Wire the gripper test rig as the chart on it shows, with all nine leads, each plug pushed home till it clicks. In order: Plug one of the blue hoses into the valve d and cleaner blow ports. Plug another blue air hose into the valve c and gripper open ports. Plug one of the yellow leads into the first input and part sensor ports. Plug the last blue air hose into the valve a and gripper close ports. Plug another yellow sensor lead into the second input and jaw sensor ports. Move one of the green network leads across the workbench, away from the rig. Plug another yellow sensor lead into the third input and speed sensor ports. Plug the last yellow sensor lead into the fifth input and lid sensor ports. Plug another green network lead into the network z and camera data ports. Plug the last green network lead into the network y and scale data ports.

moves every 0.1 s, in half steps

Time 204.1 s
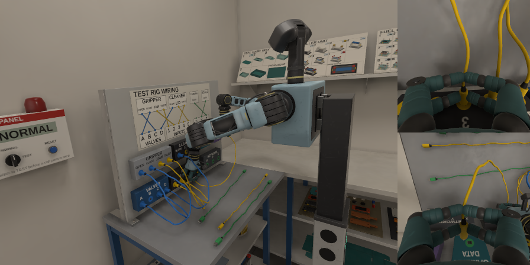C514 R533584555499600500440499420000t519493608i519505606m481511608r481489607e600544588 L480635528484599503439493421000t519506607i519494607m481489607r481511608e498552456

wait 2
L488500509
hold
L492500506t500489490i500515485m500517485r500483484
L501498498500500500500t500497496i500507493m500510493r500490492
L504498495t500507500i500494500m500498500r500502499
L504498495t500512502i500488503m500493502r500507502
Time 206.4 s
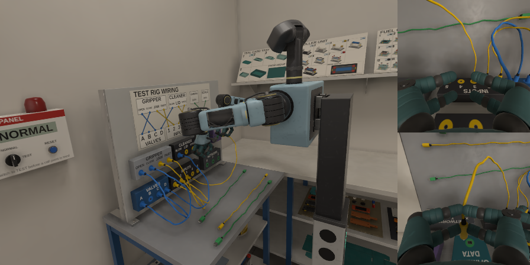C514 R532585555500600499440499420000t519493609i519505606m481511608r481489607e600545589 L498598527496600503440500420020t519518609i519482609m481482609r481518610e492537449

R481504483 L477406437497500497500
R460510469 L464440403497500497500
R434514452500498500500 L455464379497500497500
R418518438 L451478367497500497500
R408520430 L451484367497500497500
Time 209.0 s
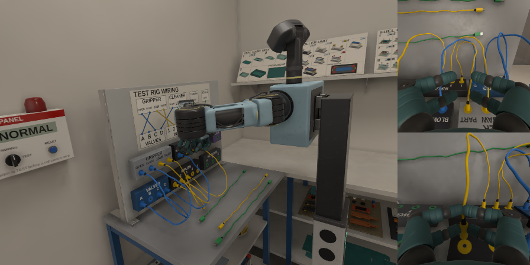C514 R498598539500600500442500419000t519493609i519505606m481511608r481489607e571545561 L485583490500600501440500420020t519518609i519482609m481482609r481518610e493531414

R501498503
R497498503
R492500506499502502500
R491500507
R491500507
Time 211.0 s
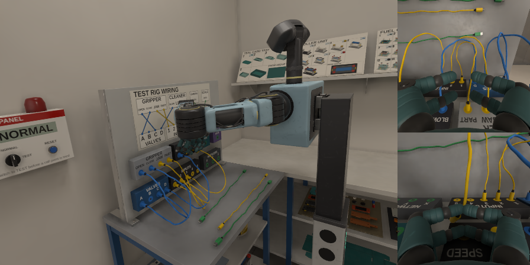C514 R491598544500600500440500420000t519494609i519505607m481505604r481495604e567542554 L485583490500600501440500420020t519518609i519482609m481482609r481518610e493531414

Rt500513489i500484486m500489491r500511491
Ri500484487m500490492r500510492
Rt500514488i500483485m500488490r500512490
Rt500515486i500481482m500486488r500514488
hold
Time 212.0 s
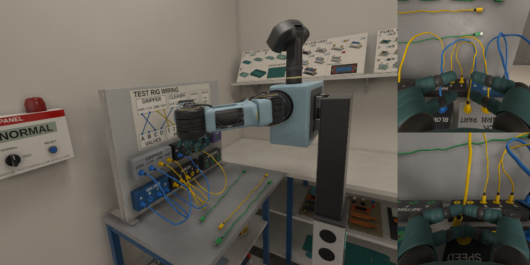C514 R493598542500600500440500420000t519494609i519505607m481505605r481495605e569544558 L485583490500600501440500420020t519518609i519482609m481482609r481518610e493531414

R533498478t500512490i500485488m500490492r500510492
R525500483t500514488i500483485m500488490r500512490
R516500491i500482484m500487489r500512489
Rt500515487i500482483m500487488r500513488
Rt500515486i500481482m500486487r500514487
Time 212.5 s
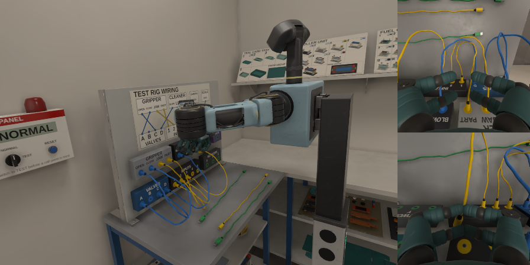C514 R497598539500600500440500420000t519494610i519505608m481505606r481495605e571545561 L485583490500600501440500420020t519518609i519482609m481482609r481518610e493531414

hold
hold
Rt500515485i500480481m500486486r500514486
R510494495
R524484485e507494515
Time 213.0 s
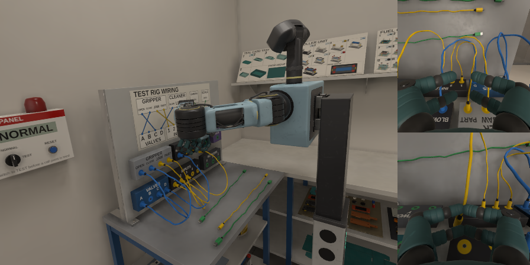C514 R498598539500600500440500420000t519494610i519505608m481505605r481495605e571546561 L485583490500600501440500420020t519518609i519482609m481482609r481518610e493531414

R546476472500502500500
R572472464500508500500
R586484471500518500500
R584516497498530499500
R572548525498540499500
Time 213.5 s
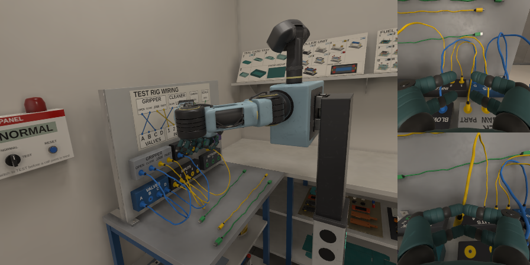C514 R509595533499600500434499425000t519494610i519505608m481505605r481495605e578548569 L485583490500600501440500420020t519518609i519482609m481482609r481518610e493531414

R560570546499546497500
R553578554499548497500
R550580556499548497500
R550580556501548498500
R550578556500550500500e556530528 L504498499
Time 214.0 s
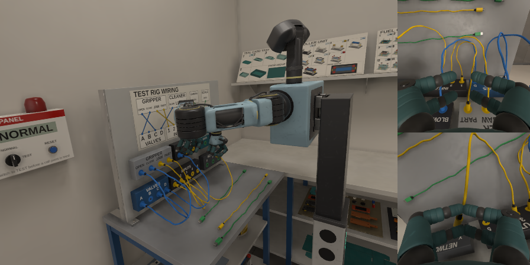C514 R520610543499600499414499449000t519494610i519505608m481505605r481495605e589556577 L485583490500600501440500420020t519518609i519482609m481482609r481518610e493531413

R550578558500550500500
R550580558500550500500
R547588554500546500500
R539602545500538500500
R529614533500528500500
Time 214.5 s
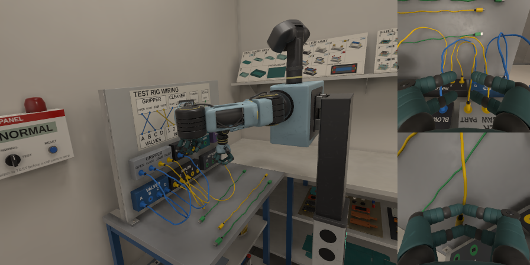C514 R528627555500600499402500480000t519494610i519505608m481505605r481495605e600563581 L485583490500600501440500420020t519518609i519482609m481482609r481518610e493531413

R519616519
R510606508
R504582501
R503556499
hold
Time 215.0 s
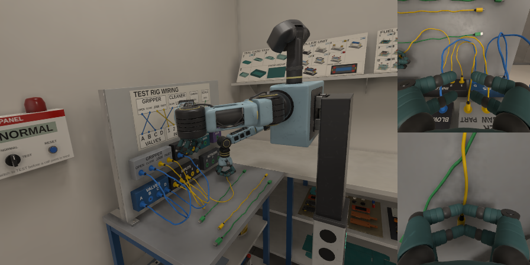C514 R530647557500600499401500487000t519494610i519505608m481505605r481495605e601569577 L485583490499600501440500420020t519518609i519482609m481482609r481518610e493531414

hold
R502502501
hold
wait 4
R501498498
hold
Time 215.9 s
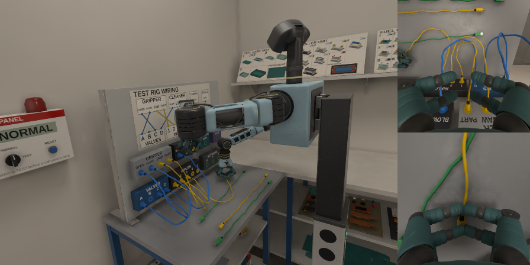C514 R530649557500600500401500487000t519494610i519505608m481505605r481495605e601570576 L485583490500600501440500420020t519518609i519482609m481482609r481518610e493531414

hold
hold
Rr500514487
Rt500511489i500486487m500490491r500510491
Rt500499496i500499496m500502499r500498499
Rt500489499i500512501m500513503r500487503
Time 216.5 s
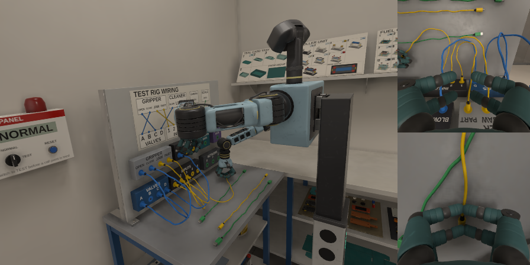C514 R530649557500600500401500487000t519493609i519505607m481506606r481495605e601570576 L485583490500600501440500420020t519518609i519482609m481482609r481518610e493531414

Rt500487500i500515502m500515504r500485504
Rt500488501i500515503m500512503
Rt500495500i500508501
Ri500503500
Rr500499500
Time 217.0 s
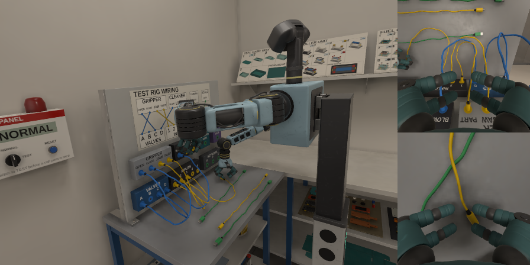C514 R530649557500600500401500487024t519480609i519520609m481520609r481480609e601570576 L485583490500600501440500420020t519518609i519482609m481482609r481518610e493531414

hold
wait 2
R503498499
R503486499
R504468501
R502446507
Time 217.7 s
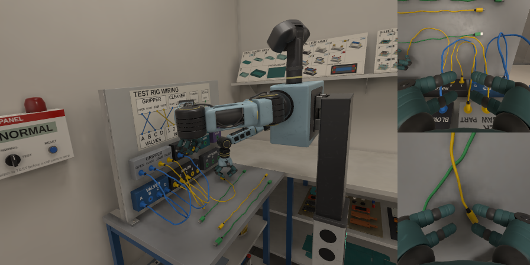C514 R530646557500600500401499487024t519480609i519520609m481520609r481480609e601570576 L485583490500600501440500420020t519518609i519482609m481482609r481518610e493531414

R502428513e503470527
R500426517
R501436515
R500456511
hold
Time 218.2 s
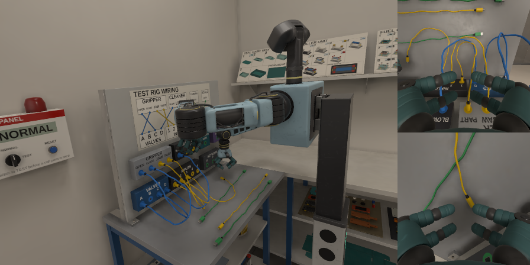C514 R530634560499600500401499487024t519480609i519520609m481520609r481480609e603564581 L485583490500600501440500420020t519518609i519482609m481482609r481518610e493531414

hold
hold
hold
R503506499500492500500
R502514494500482500500
R501524492500470500500
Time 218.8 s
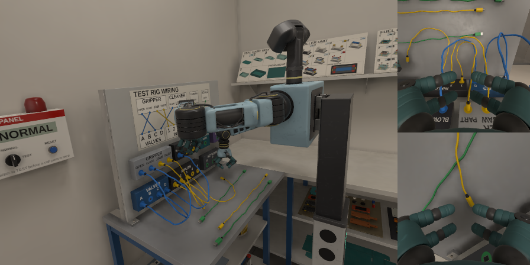C514 R530634560500600500401500483024t519480609i519520609m481520609r481480609e602564581 L485583490500600501440500420020t519518609i519482609m481482609r481518610e493531414

R498532489500460500500
R498536487500454500500
R498540487500450500500
R498540487499450502500
R498544489499452502500
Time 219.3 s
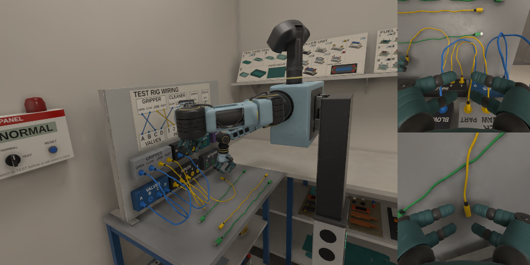C514 R529641557500600499411500454024t519480609i519520609m481520609r481480609e600566579 L485583490499600501440500420020t519518609i519482609m481482609r481518610e493531414

R499552491501466503500
R499560496502480501500
R501558496
R503546499500496500500
R503528499
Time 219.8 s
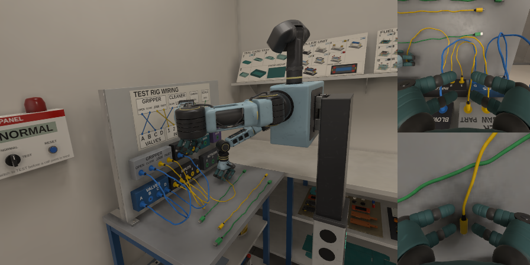C514 R528652556500600500419500441024t519480609i519520609m481520609r481480609e598569574 L485583490499600501440500420020t519518609i519482609m481482609r481518610e493531414

hold
hold
hold
hold
R503504499t500504501i500495501m500496501r500504501
R503508499
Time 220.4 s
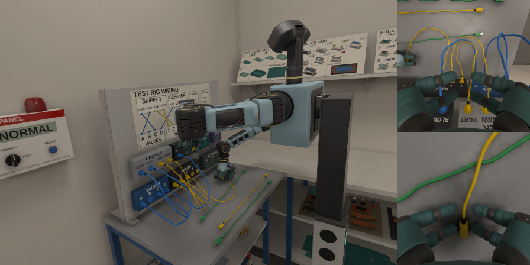C514 R528654556500600500420500441023t519481609i519520609m481519609r481481609e598570574 L485583490500600501440500420020t519518609i519482609m481482609r481518610e493531414

Rt500505501m500496501r500504501
R504510499t500505500i500495500m500495500r500505500
Rt500505500i500495500m500495500
R504510501t500504501r500504501
Rt500504501i500496501m500501501r500499501
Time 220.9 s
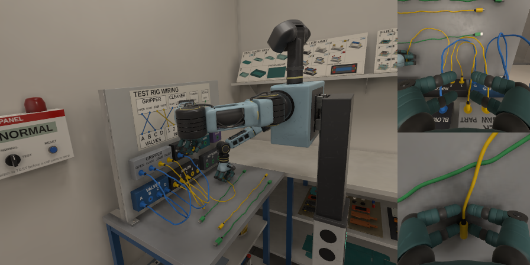C514 R528654556500600500420500441008t519488608i519512608m481513608r481486608e597570574 L485583490499600501440500420020t519518609i519482609m481482609r481518610e493531414

Rt500504501i500496501
Rt500504501i500496501
Rt500504501i500496501
Rt500502499i500496498m500496499r500504499
Rt500507494i500488491m500487492r500513492
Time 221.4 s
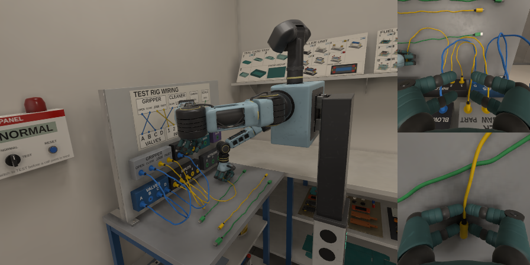C514 R528654556500600499420500441001t519492609i519510609m481514608r481486608e597570574 L485583490499600501440500420020t519518609i519482609m481482609r481518610e493531414

Rt500512489i500481483m500481484r500519484
R503506499t500513488i500480481m500480482r500519482
R504494499i500482483m500481484r500518484
R504478499t500512490
R504454499e504478518
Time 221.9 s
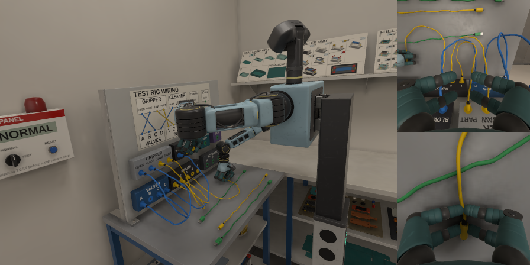C514 R529654556500600500420500441000t519493607i519507607m481512607r481489607e598570574 L485583490500600501440500420020t519518609i519482609m481482609r481518610e493531414

R503436497
R506434496
R506444496
R505462498
hold
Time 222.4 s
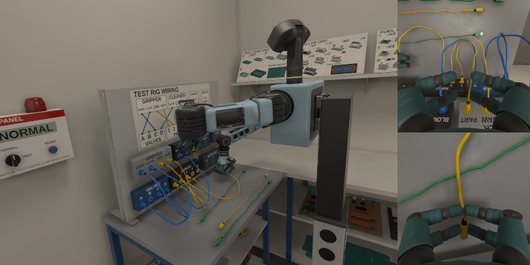C514 R529642556500600500419500441000t519493607i519507607m481512607r481489607e599566578 L485583490500600501440500420020t519518609i519482609m481482609r481518610e493531414

hold
hold
hold
R494476494500496500500
R486450487500492500500
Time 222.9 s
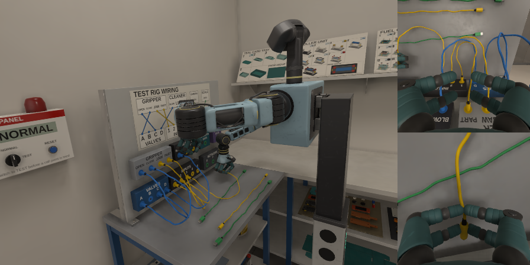C514 R528640555500600500420500440000t519493607i519507607m481512607r481489607e599565579 L485583490500600501440500420020t519518609i519482609m481482609r481518610e493531414

R474414478500486500500
R464388470500482500500
R457372466500480500500
R452366460500478500500e445446494
R447368456500478500500m500481483
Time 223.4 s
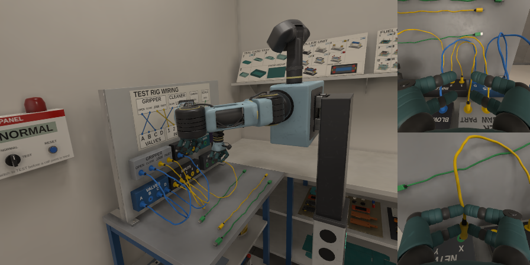C514 R520618549500600500428500431000t519493607i519507607m481512607r481489607e593558579 L485583490500600500440500420020t519518609i519482609m481482609r481518610e493531414

R442374448500476500500
R434382441500476500500
R427394436500476500500
R423422448500480500500t500511491
R423454465500484500500
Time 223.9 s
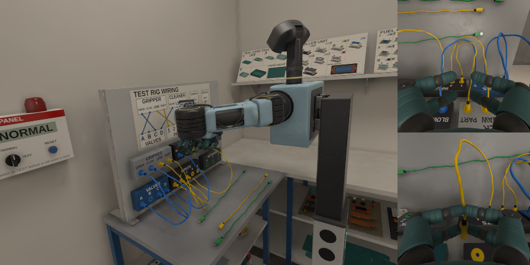C514 R506597538500600500440500420000t519494606i519506606m481512607r481489607e578547570 L485583490499600500440500420020t519518609i519482609m481482609r481518610e493531414

R436490490
R450514510r500518484
R471518515
Ri500484485
hold
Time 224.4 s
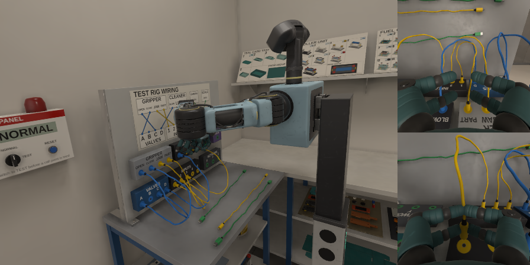C514 R498598539501600500442500418000t519495606i519505606m481512607r481489607e571545561 L485583490500600500440500420020t519518609i519482609m481482609r481518610e493531414

R503502503
hold
hold
hold
hold
R502500501
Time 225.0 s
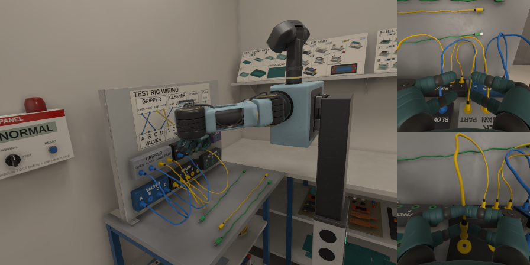C514 R497598539500600500442500418000t519495606i519505606m481512607r481489607e571545561 L485583490500600501440500420020t519518609i519482609m481482609r481518610e493531414

R499500502
R494500504
R492498506499500502500
R491498507
R492500510
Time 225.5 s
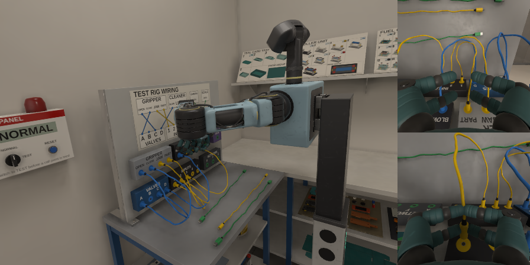C514 R496598540500600500442500418000t519495606i519505606m481512607r481489607e570544560 L485583490500600501440500420020t519518609i519482609m481482609r481518610e493531414

R493500508
R494500506
R494498506
R495498507
R495498507
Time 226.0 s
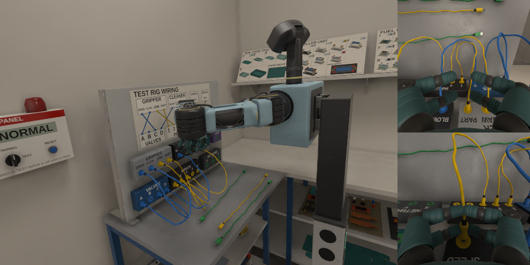C514 R494599541500600499442499418000t519495606i519505606m481512607r481489607e569544558 L485583490500600501440500420020t519518609i519482609m481482609r481518610e493531414

R497498508
R495500507
R493500508
R490500509
R490500511
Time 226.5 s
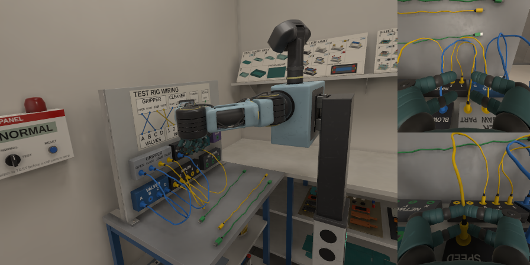C514 R493598542499600500442499418000t519495606i519505606m481512607r481489607e568543556 L485583490499600501440500420020t519518609i519482609m481482609r481518610e493531414

R489500513
R487502514
R487502514
hold
hold
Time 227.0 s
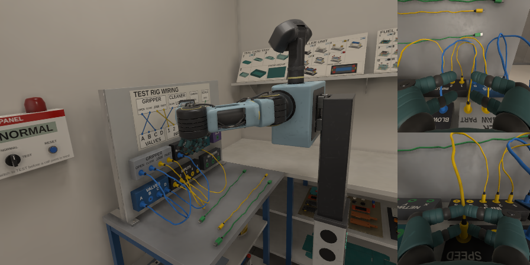C514 R492598543499600500442499418000t519495606i519505606m481512607r481489607e567542554 L486583490499600501440500420020t519518609i519482609m481482609r481518610e493531414

hold
hold
R499500504500500500500t500509493i500486487m500482485r500517486 L504508495498492499500t500502500i500498500m500498500r500502500
R504500499t500501497i500495494m500490492r500509493 L512514483498482499500
R505500498t500490502i500509501m500503499r500497500 L524524468498470499500
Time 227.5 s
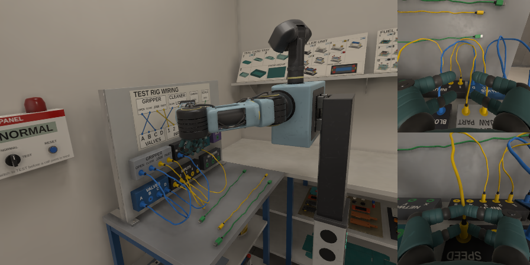C514 R492598543498600500442499418000t519494606i519506606m481512608r481488607e568543555 L486584488499600500444500417023t519519609i519480609m481481609r481519610e493531413

Rt500486503i500515503m500508501r500491502 L534528457500462500500
Rt500485504i500516504m500509502r500491503 L544532447500456500500
R507494498t500492502i500511502m500508502r500492503 L548532442500454500500
R515474495i500504501m500503501r500497501 L551534439501452498500
R523454489t500501500 L550534441501452498500
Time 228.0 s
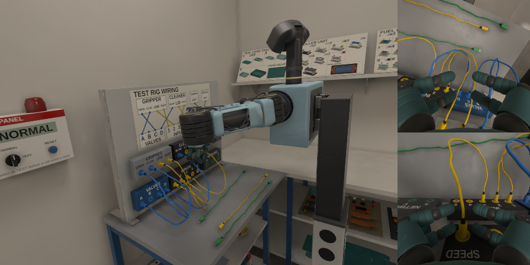C514 R492597542499600500442499418026t519479609i519521609m481521609r481479609e568543557 L494591478499600500472500404024t519520609i519480609m481480609r481520610e498533402

R547444470i500499500r500501500e520486541 L548534442499452497500
R575448450 L545534444499452497500
R603466447500510500500 L542536445498452499500
R620488459498522499500 L545540444498452499500
R620512483498536499500 L545556444500452500500
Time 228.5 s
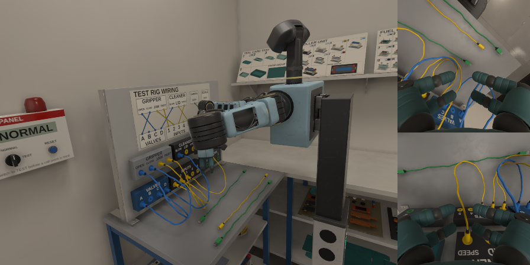C514 R508589534497600500437499422024t519480609i519521609m481520609r481480609e576543568 L503599466500600500505500400024t519520609i519480609m481480609r481520610e505533392

R613530503497544497500 L543574443500452500500
R606542518497548497500 L541594444500452500500
R602546523499550496500 L538604445498452499500
R599548526499552497500 L540602446500452500500
R599548526499552497500 L539590448500452500500
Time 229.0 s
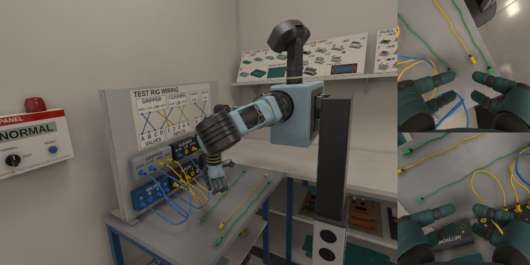C514 R528597538497600500415498447024t519480609i519520609m481520609r481480609e590552580 L510618455500600500538500407024t519520609i519480609m481480609r481520610e511534385

R601548527499552497500 L533568454500452500500
R601548527499552497500 L524546466500452500500
R600548529499552497500e590516533 L512522483500452500500
R598548530499552497500e592514528 L506508496500452500500
R598548530499550497500 L499504502500454500500
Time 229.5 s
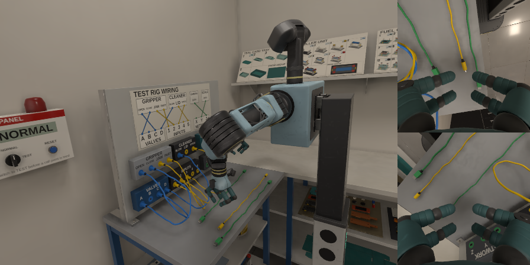C514 R547607543498600500402498481024t519480609i519520609m481520609r481480609e608557588 L514625450500600500566500425024t519520609i519480609m481480609r481520610e513534383

R598548530499550497500 L498508506500456500500
R598548530499550497500 L499516504500462500500
R598546530501550498500 L499522504500470500500
R597546532501550498500 L501518503500482500500
R597546532501550498500
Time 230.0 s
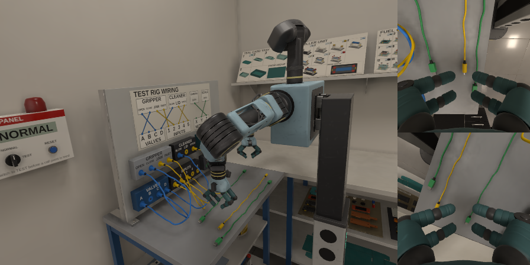C514 R566617550499600501401499515024t519480609i519520609m481520609r481480609e629558591 L513629451501600500581499441024t519520609i519480609m481480609r481520610e511536385

R597546532501552498500 L503504499
R597546532501552498500
R596546534500550500500
R593544532498548499500
R579538528498540499500
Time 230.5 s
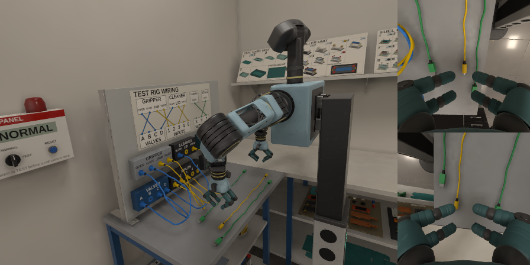C514 R585626557499600500412499548024t519480609i519520609m481520609r481480609e649552590 L513629451501600500581500442024t519520609i519480609m481480609r481520610e511536385

R562528522500532500500
R538516513
R521508507501510498500
hold
hold
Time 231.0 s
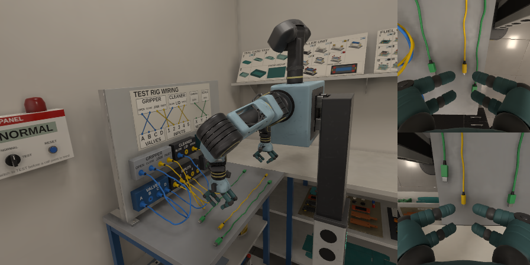C514 R591629559500600500419500558024t519480609i519520609m481520609r481480609e656548589 L513629451501600500581499442024t519520609i519480609m481480609r481520610e511536385

R501500498500500500500
hold
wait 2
R501500498 L499500497
hold
hold
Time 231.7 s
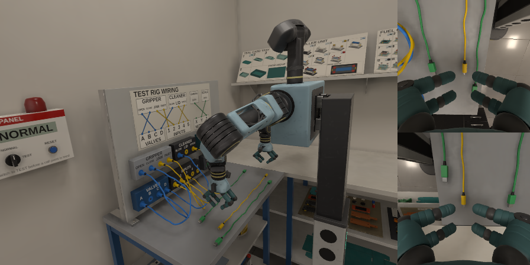C514 R591629559500600500419500558024t519480609i519520609m481520609r481480609e656548589 L513629451501600500581499442024t519520609i519480609m481480609r481520610e511536385

hold
hold
R499522496 L506522502
R495550490 L511548506
R492584487 L515582512e465538545
R489606483e463558491 L514602513e464550555
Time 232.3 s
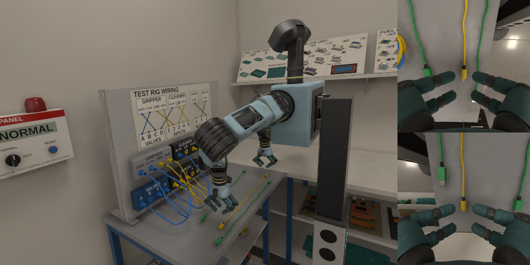C514 R590638558500600500419500558024t519480609i519520609m481520609r481480609e654552589 L514638452501600500581499442024t519520609i519480609m481480609r481520610e509539388

R492604487 L511602510e469550553
R497590490 L509588505e479544543
R502568494 L506566500
R503548497 L504546499
R503528499 L503528499
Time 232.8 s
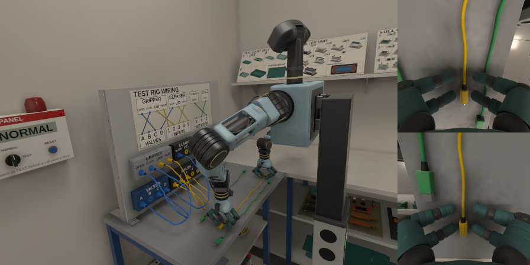C514 R589653556500600500419500558024t519480609i519520609m481520609r481480609e648561587 L515653453501600500581499442024t519520609i519480609m481480609r481520610e504548396

hold
Rt500499500
Lr500501500
hold
Rt500499501 Lt500501500
R501508498t500504501i500496501m500496501r500504501 Lt500495500i500505500m500505500r500495500
R500510500 L501508498
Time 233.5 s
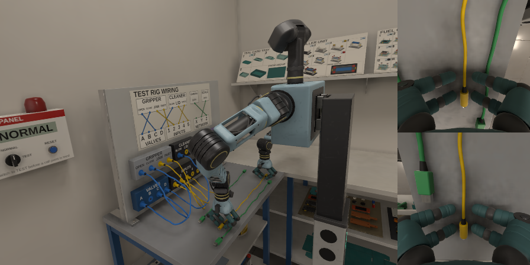C514 R589654556500600500418500558020t519482608i519518608m481519609r481482608e648561587 L515654453500600500581500442019t519518609i519482608m481482608r481518608e504548397

R500512500t500504501i500496501m500496501r500504501
R500514500t500504501i500496501m500496501r500504501 L500510500t500496501i500504501m500504501r500496501
Rt500504501i500496501m500496501r500504501 L500510500t500496501i500504501m500504501r500496501
Rt500504501i500496501m500496501r500504501 Lt500496501i500504501m500504501r500496501
Rt500504501i500496501m500501501r500499501 Lt500496501i500504501m500498501r500502501
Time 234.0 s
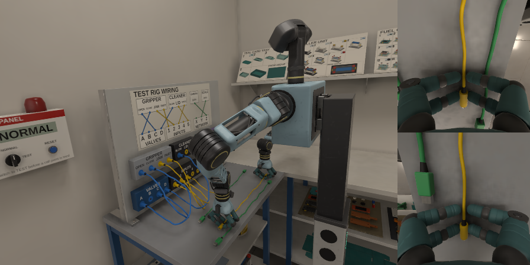C514 R589654556500600501418499558007t519489608i519512608m481513608r481487608e648562586 L516654453500600500581500442006t519510608i519489608m481487608r481513608e504548397

Rt500504501i500496501 L500510500500500500500t500496501i500504501
R501512503t500504501i500496501 Lt500496501i500504501
Rt500503502i500497502 Lt500496501i500504501
Rt500498502i500501502 Lt500499500i500503499m500502500r500498500
Rt500504498i500493496m500493497r500507497 Lt500494495i500511492m500512493r500489493
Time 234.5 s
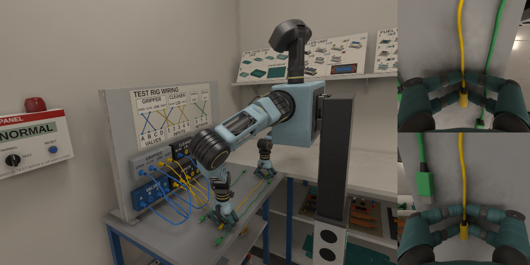C514 R589654556499600500418499558001t519492608i519510608m481514607r481486607e648562586 L516654453500600501581500442001t519507608i519491608m481486608r481514608e504548397

Rt500509493i500485489m500485490r500515490 L497510501t500489490i500518484m500518485r500482485
Rt500512489i500481482m500480483r500519483 Lt500488489i500519482m500519484r500481484
R501502503t500512490i500482483m500482484r500518484 L498500499i500518484
R501488503i500483485m500482485r500517486 L498486499t500489491m500517486
R500468500t500510492r500517486 L499464502i500516486r500482486
